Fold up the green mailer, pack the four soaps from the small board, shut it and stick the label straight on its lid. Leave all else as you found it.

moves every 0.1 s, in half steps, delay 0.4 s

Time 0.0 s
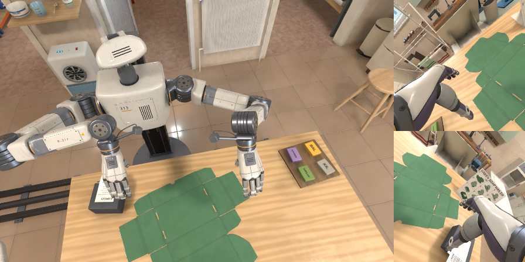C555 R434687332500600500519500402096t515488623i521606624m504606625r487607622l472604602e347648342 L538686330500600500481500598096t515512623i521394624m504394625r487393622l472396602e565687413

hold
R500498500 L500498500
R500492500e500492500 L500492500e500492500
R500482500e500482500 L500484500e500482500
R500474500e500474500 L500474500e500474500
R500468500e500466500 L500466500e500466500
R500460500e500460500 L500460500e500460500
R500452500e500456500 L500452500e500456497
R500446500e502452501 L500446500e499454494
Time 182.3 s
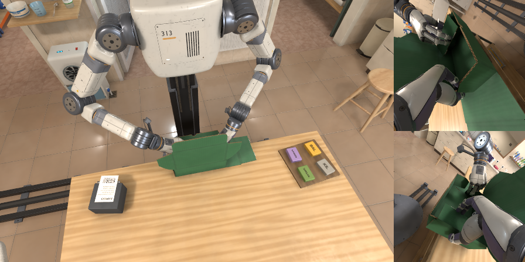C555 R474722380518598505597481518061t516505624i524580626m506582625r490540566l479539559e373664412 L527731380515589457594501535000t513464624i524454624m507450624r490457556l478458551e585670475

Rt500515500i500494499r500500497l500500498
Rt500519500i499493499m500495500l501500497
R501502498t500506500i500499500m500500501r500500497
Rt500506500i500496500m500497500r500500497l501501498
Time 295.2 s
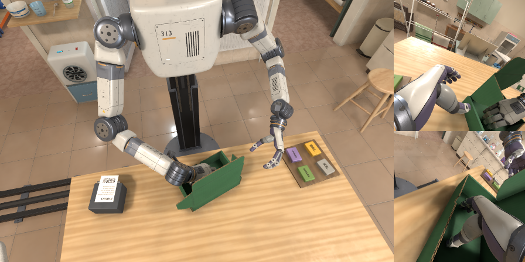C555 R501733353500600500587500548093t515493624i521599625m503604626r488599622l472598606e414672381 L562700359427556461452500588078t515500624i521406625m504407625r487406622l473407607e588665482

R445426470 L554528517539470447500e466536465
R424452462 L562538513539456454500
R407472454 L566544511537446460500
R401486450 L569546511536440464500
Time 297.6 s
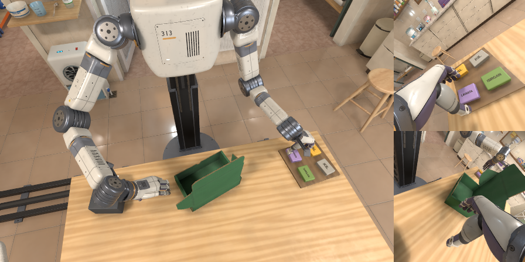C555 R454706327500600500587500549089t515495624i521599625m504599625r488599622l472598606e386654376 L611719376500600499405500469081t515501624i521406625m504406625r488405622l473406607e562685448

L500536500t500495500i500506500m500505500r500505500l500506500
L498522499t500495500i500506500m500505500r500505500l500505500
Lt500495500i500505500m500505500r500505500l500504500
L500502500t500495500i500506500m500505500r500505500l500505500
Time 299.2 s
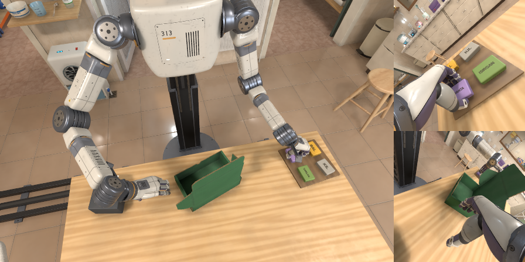C555 R454706327500600500587500549089t515495624i521599625m504599625r488599622l472598606e386654376 L611732376500600501402500481044t516483624i521424625m504424625r487425622l472427609e561685451

Lm500504499
L499500502
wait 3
L497448500e512496504
L492402501500506500500e520494507
L464400508498530499500e517492537
L431434516500554500500e512490571
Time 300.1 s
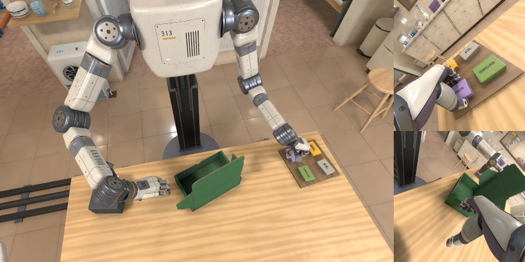C555 R454706327500600500587500549089t515495624i521599625m504599625r488599622l472598606e386654376 L611732376500600501402500481043t516483624i521425626m504425625r487425622l472428609e561685451

L412454522500570500500e515484591
L406466520500574500500e519478589
L394476519502570501500e517476579
L384484517502564501500e510478564
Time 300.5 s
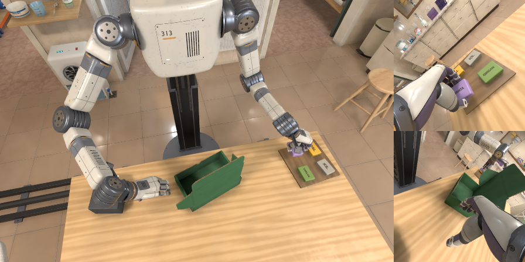C555 R454706327500600500587500549089t515495624i521599625m504599625r488599622l472598606e386654376 L604715378500600500400500500043t516483624i521425626m504425625r487425622l472428609e564684459

L376490513499558502500e502484548
L373494511499552502500e496490536
L373496511499548502500e492494521
L370496512502548501500e491496513
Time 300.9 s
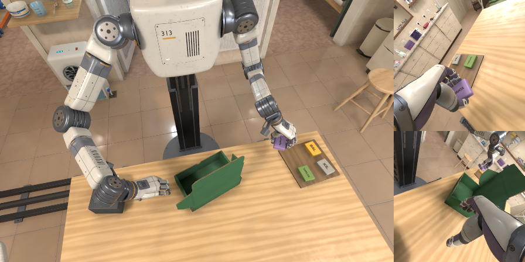C555 R454706327500600500587500549089t515495624i521599625m504599625r488599622l472598606e386654376 L583710381501600501411501546043t516483624i521425626m504425625r487425622l472428609e567679474

L372498508502546501500t499485498i500508499r501503499e488502503
L374498502500542503500e479510492
L376498483499530502500e453528466
L381498460499516502500e428538440
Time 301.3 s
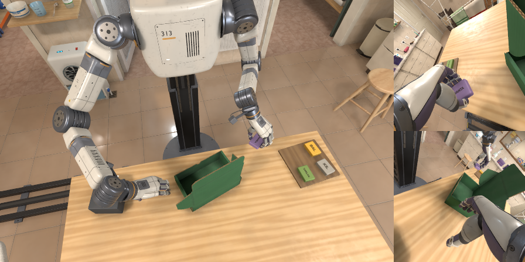C555 R454706327500600500587500549089t515495624i521599625m504599625r488599622l472598606e386654376 L557709383501600500433501574043t516483624i521425626m504425625r487425622l472428609e566678480

L383498444e432538410
L386500439e434530400
L392500434e426524404
L400500427e415514410
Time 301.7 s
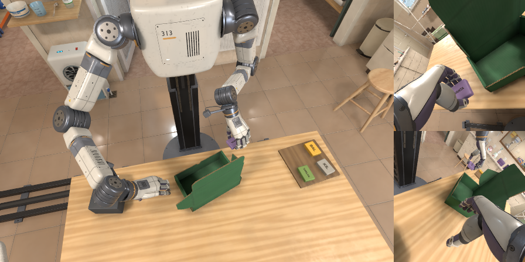C555 R454706327500600500587500549089t515495624i521599625m504599625r488599622l472598606e386654376 L532709380501600500451501587043t515483625i521425626m504425625r488426621l472428609e557683473

L417502410e425504403
L437506397e465496382
L452520393e504488369
L462538400e520480378
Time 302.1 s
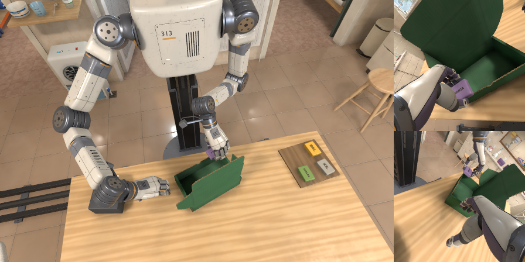C555 R454706327500600500587500549089t515495624i521599625m504599625r488599622l472598606e386654376 L510709366501600500451500587043t515483625i521425626m504425625r488426621l472428609e542688453

L474574431e512484429
L485600467e502494477
L492594494
L497572500t499485497r500502500
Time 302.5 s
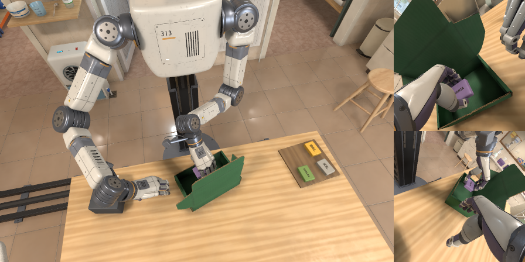C555 R454706327500600500587500549089t515495624i521599625m504599625r488599622l472598606e386654376 L499713345501600500451500587043t515483625i521425626m504425625r488425621l472428609e539685429

L500544503
L502528501
L502514501
hold
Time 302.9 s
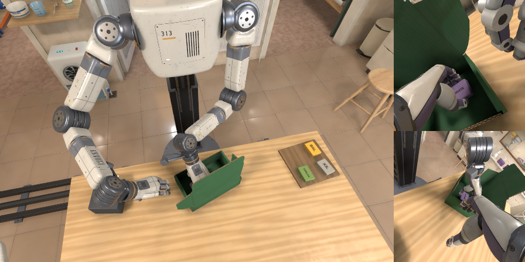C555 R454706327500600500587500549089t515495624i521599625m504599625r488599622l472598606e386654376 L496730341501600500451500587043t515483625i521425626m504425625r488425622l472428609e538685426

hold
hold
hold
hold
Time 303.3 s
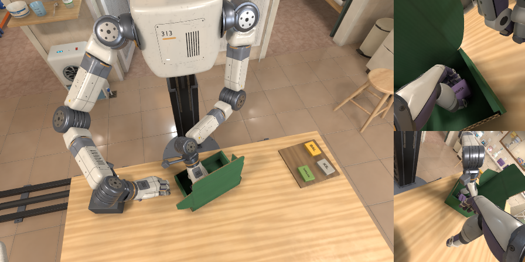C555 R454706327500600500587500549089t515495624i521599625m504599625r488599622l472598606e386654376 L496734341500600500451500587043t515483624i521425626m504425625r488425622l472428609e538685427

Lt500489498i500506499m500503499
Lt500496500i500502500m500501500r500501500
Lt500501500i500499500m500499500r500499500l500499500
Lt500503500i500497500m500497500r500496500l500496500
Lt500505500i500495500m500495500r500494500l500494500
Lt500516500i500483500m500484500r500485500l500483499
Lt500515500i500483500m500484500r500484500l500482498
hold
Lt500503500
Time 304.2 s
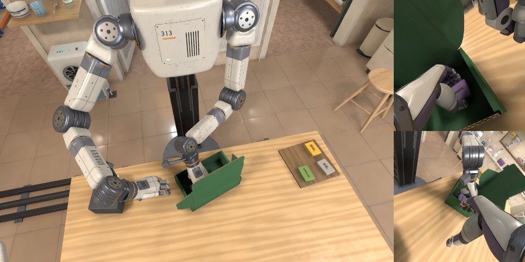C555 R454706327500600500587500549089t515495624i521599625m504599625r488599622l472598606e386654376 L496734341500600500451500587048t515486624i521423626m504422625r487422622l472425609e538685427

hold
Ll500499500
hold
L500492500l500498499
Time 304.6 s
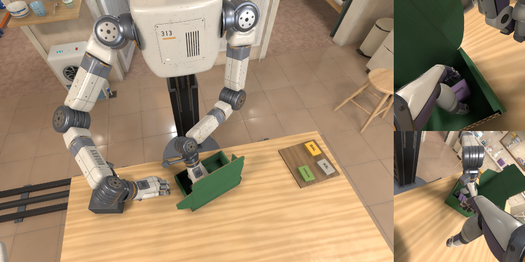C555 R454706327500600500587500549089t515495624i521599625m504599625r488599622l472598606e386654376 L496734341500600500451500587081t515501624i521405626m504406625r487406622l472407607e538685427

L500448500
L500404503i500501500
R500500500 L509386519e511498495
L518404543
L533442576
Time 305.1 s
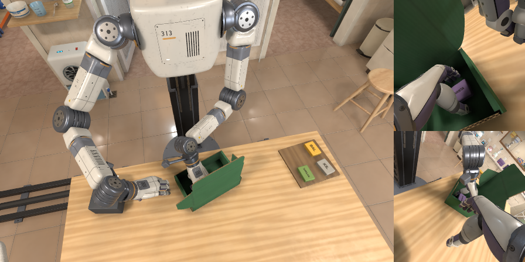C555 R454706327500600500587500549089t515495624i521599625m504599625r488599622l472598606e386654376 L496730341500600500451500587081t515501625i521405626m504406625r487405622l473407608e538685427

L546476603
L561496614
L572498608e582500592
L589500588e595488584
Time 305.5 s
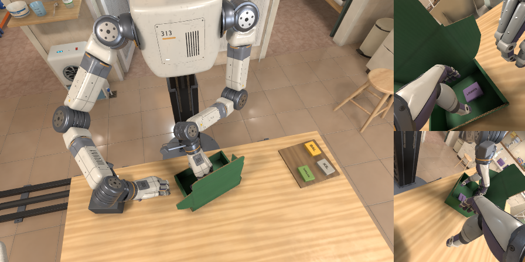C555 R454706327500600500587500549089t515495624i521599625m504599625r488599622l472598606e386654376 L500711349500600499451501587080t515501625i521406626m504406625r487405622l473407608e542686430

L604502571e603476580
L613504563e608462579
L615502559e609450577
L620500543501490498500e596446565
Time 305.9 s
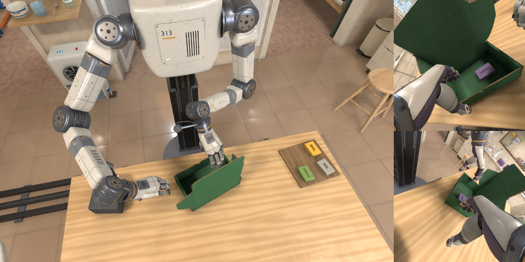C555 R454706327500600500587500549089t515495624i521599625m504599625r488599622l472598606e386654376 L514710370500600499451501587080t515501625i521406626m504406625r487405622l473407608e558686449

L622500520501478498500e576450545
L620502491500466500500e549466521
L623504471500456500500e529482501
L623504464501452498500
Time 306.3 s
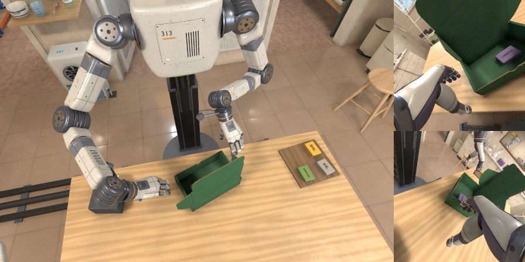C555 R454706327500600500587500549089t515495624i521599625m504599625r488599622l472598606e386654376 L537711382500600500449500586080t515501625i521406626m504406625r487405622l473407608e579677465

L624504462501452498500
L622504463501452498500
L623504461500450500500e504506464
L620508454498446499500e497512446
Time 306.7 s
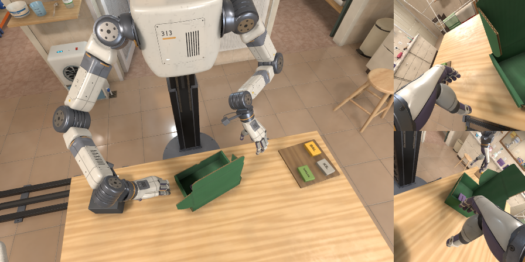C555 R454706327500600500587500549089t515495624i521599625m504599625r488599622l472598606e386654376 L562711378500600500427500569080t515501625i521406626m504406625r487405622l473407608e587672467

L616514446500442497500e488516429
L611520440501436498500e477520409
L606522436501432498500e475514392
L606522434500430497500e476504381
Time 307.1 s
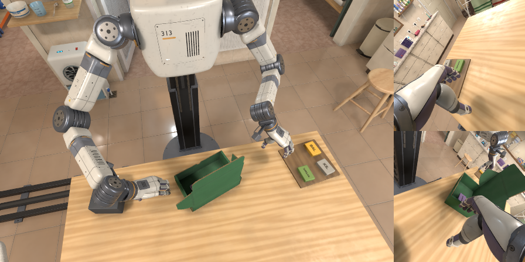C555 R454706327500600500587500549089t515495624i521599625m504599625r488599622l472598606e386654376 L588712370499600500408499539080t515501625i521406626m504406625r487405622l473407608e587673460

L599522436500434497500e481492380
L562514459501458498500
L525504483
L503500500500498497500
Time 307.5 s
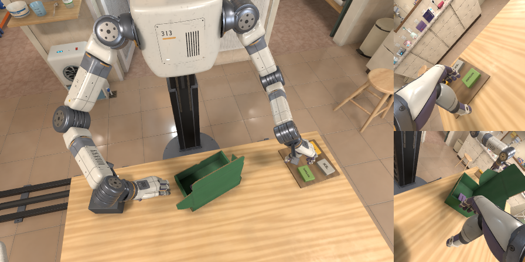C555 R454706327500600500587500549089t515495624i521599625m504599625r488599622l472598606e386654376 L610716358499600500400499493080t515501625i521406626m504406625r487405622l473407608e583676439

hold
hold
L502530494498498499500t500496500i500503500m500505500r500504500l500506501
L504558491498496499500
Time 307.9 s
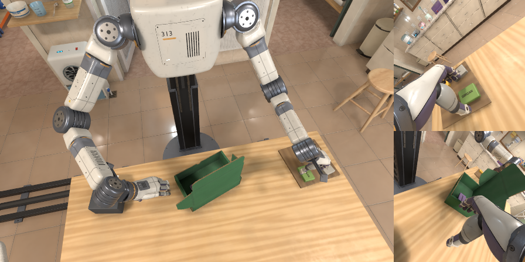C555 R454706327500600500587500549089t515495624i521599625m504599625r488599622l472598606e386654376 L619718353500600501403500474080t515501625i521406626m504406625r487405622l473407608e582674428

L504566495i500503500m500505500r500504500l499505501
L501552498t500497500i500503500m500505500r500504500l499500499
L499534502t500497500i500503500m500505500r500504500l499498499
L499520502t500497500i500503500m500505500r500505500l499497498
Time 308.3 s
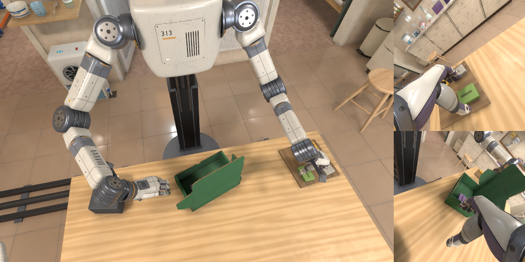C555 R454706327500600500587500549089t515495624i521599625m504599625r488599622l472598606e386654376 L619724352500600500404500473074t515498625i521408626m504409625r487408622l474414610e580675428

L500510500t500497500i500503500m500505500r500505500l499496498
Lt500497500i500503500m500505500r500505500l499496498
Lt500497500i500503500m500505500r500505500l499492498
Lt500496500i500504500m500505500r500505500l499492498
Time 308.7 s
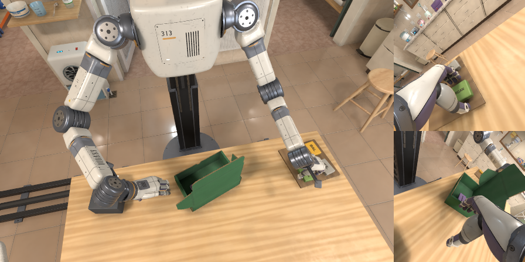C555 R454706327500600500587500549089t515495624i521599625m504599625r488599622l472598606e386654376 L619732352501600500404500472066t515495625i521412626m504415625r488413622l473418611e578676427

Lt500496500m500505500r500505500
Lt500496500i500504500m500505500r500505500
Lt500496500i500504500m500505500r500505500
Lt500496500i500504500m500500499r500505500
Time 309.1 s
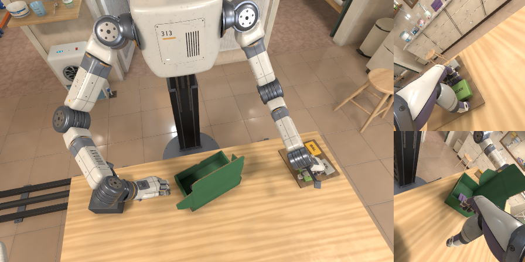C555 R454706327500600500587500549089t515495624i521599625m504599625r488599622l472598606e386654376 L619732352501600500404501472057t515491625i521416626m504422626r488420622l473412610e578676427

Lt500496500i500505500m500498500r500506500
Lt500501500i500505500r500501500
Li500506500
Li500506500
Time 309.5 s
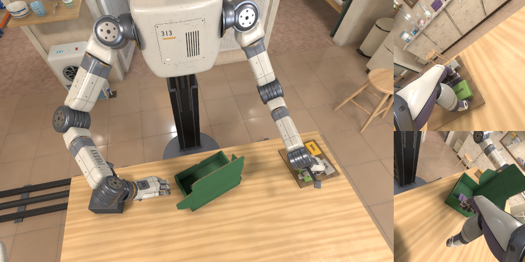C555 R454706327500600500587500549089t515495624i521599625m504599625r488599622l472598606e386654376 L619732352501600500404501472049t515487625i521421626m504426626r488426622l472410609e578676427

Li500506500
L499472502t500496499i500502499m500502499r500501499
L496424502500502500500t501489499i500504499m500503499r500502499
L475402514500516500500t501484498i500506498m500504499e526496536
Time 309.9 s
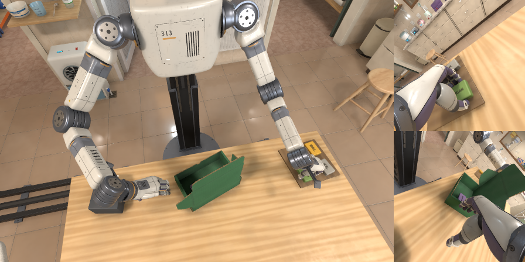C555 R454706327500600500587500549089t515495624i521599625m504599625r488599622l472598606e386654376 L619732352501600500404501472048t515488625i521427626m504424626r487427622l472410609e578676427

L439420540500540500500t501485498i500509498e527502579
L406450560502560501500i500512498m500504500e524504609
L393466568502568501500t501487499i499513498e523498618
L390474566502570501500e524488609
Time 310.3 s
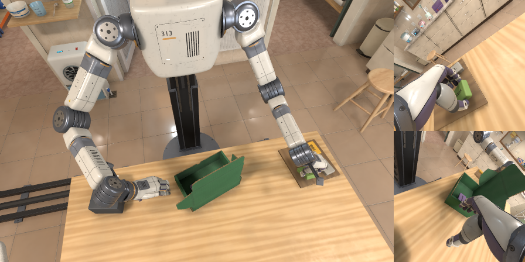C555 R454706327500600500587500549089t515495624i521599625m504599625r488599622l472598606e386654376 L617720352501600499403501476043t515485624i521427626m504427625r488428621l472410609e581675430

L385478562500568503500t502486498e524480599
L383484555500562503500e519480579
L376492548502558501500e507486558
L374498544500552500500e498494540
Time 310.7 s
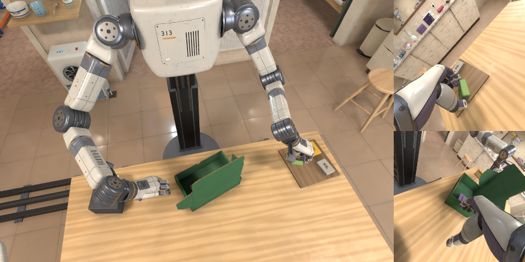C555 R454706327500600500587500549089t515495624i521599625m504599625r488599622l472598606e386654376 L597712365501600500402501520042t515485625i521427626m504429625r488428621l472410609e585675452

L372498540499550502500e493498530
L373498538500550503500e492502521
L376496538502550501500e488504513
L376498528502544501500e474516498
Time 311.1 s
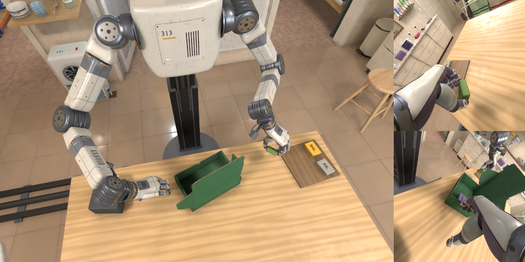C555 R454706327500600500587500549089t515495624i521599625m504599625r488599622l472598606e386654376 L573709374501600499418501557042t515485624i521427626m504429625r488428621l472410609e587672464

L375498512502536501500e453532480
L376498486499524502500e429548458
L381500460499512502500e407554437
L384500442e395550420
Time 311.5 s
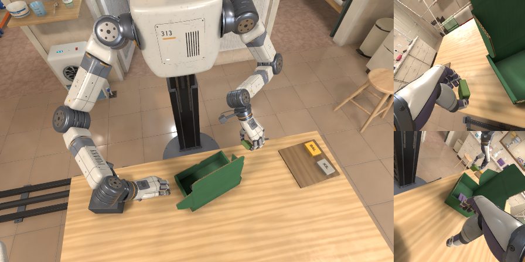C555 R454706327500600500587500549089t515495624i521599625m504599625r488599622l472598606e386654376 L547709382500600500442501581042t515485624i521427626m504429625r488428621l472410609e584674467

L386500436e390538417
L396500429e397524414
L412502413e409510411
L431506395e424500407
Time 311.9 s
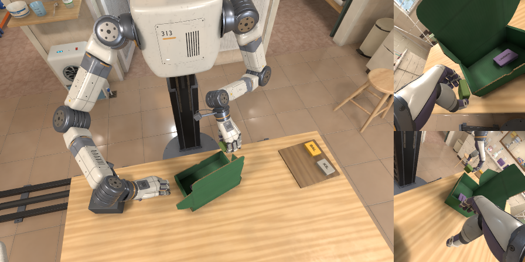C555 R454706327500600500587500549089t515495624i521599625m504599625r488599622l472598606e386654376 L522709375500600499451501587042t515485624i521427626m504429625r488429621l472410609e566684455

L443508381e434490404
L455532395e449486423
L464570424e466490455
L478592459
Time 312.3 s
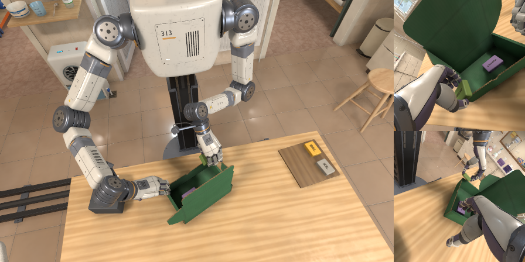C555 R454706327500600500587500549089t515495624i521599625m504599625r488599622l472598606e386654376 L504709357500600499451501587042t515485624i521427626m504429624r488429621l472410609e547687437

L491580489t499489498i500504499m500507498
L500554500t499494499i500504499m500506499
L502536504i500504500
L502522504500500500500t500497500i500503500m500504500r500501500
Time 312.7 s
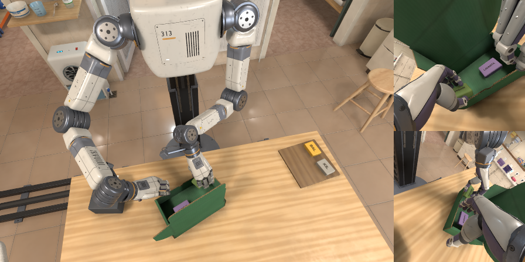C555 R454706327500600500587500549089t515495624i521599625m504599625r488599622l472598606e386654376 L496721340500600500451500587023t517472622i520439624m504430625r488428621l472410609e539685425

L502512504t499498500i500503500m500503500
Lt499497500i500503500m500503500
Li500503500m500503500
Lt499497500i500503500m500503500
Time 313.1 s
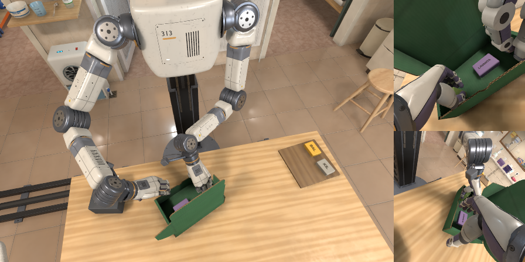C555 R454706327500600500587500549089t515495624i521599625m504599625r488599622l472598606e386654376 L496729340500600500451500587011t517465621i520443623m504436624r488429621l472410609e539685426

Lm500503500
L500500497500502500500t499502500i501497500m500499500l500503501
L498498493500506500500t498512502i501487502m500492501r500498501l500508501
L498496493500510500500t498517503i501481502m500487501r500496501l500510501
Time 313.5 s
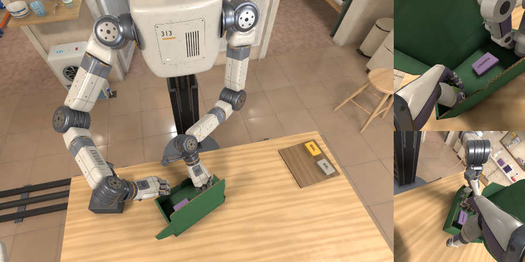C555 R454706327500600500587500549089t515495624i521599625m504599625r488599622l472598606e386654376 L496729341500600500451500587005t517463622i520446624m504439624r488429621l472410609e539685426

L498494493500512500500t499515502i500484501l500509499
L499488494500514500500t500511501r500498500l500505499
L499480494500516500500t500507500
L500466497499516502500t500504500
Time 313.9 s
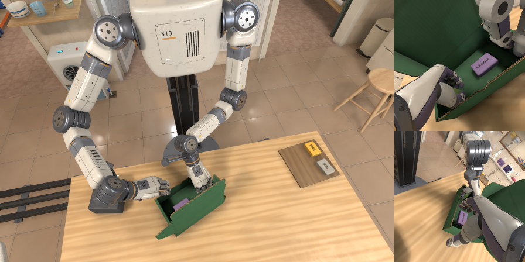C555 R454706327500600500587500549089t515495624i521599625m504599625r488599622l472598606e386654376 L496729340500600500454500589023t515472624i521435625m504432625r488427622l472418610e539685426

L498454499499514502500t500499500
L500444503500512500500e518496489
L501442506500510500500e517494487
L501460506500506500500
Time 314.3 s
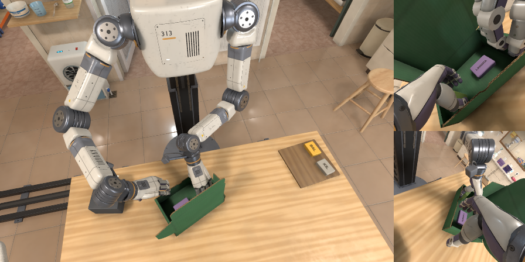C555 R454706327500600500587500549089t515495624i521599625m504599625r488599622l472598606e386654376 L496725339500600500464500593041t515483624i521426625m504426625r488426622l472423609e542684425

hold
hold
hold
L503500502506504485500
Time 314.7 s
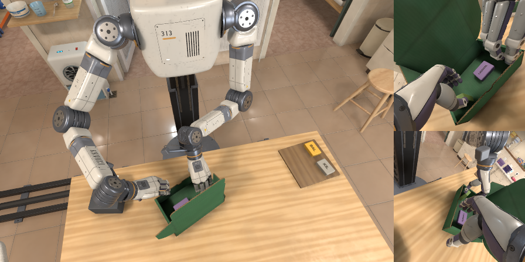C555 R454706327500600500587500549089t515495624i521599625m504599625r488599622l472598606e386654376 L496714339499600499471500596039t515481624i521426625m504426625r488425622l472423609e545684423

L508500506515510469500
L510502507520512463500
L511506508520512463500
L513518509516510467500
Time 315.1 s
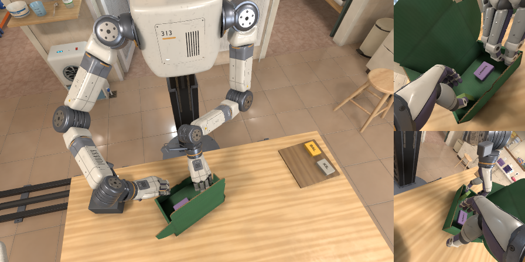C555 R454706327500600500587500549089t515495624i521599625m504599625r488599622l472598606e386654376 L496714340503600501472500596039t515481624i521426625m504426625r488425622l472423609e545683422

L513528509512508474500
L508536506506506485500
L503534502
L500530500
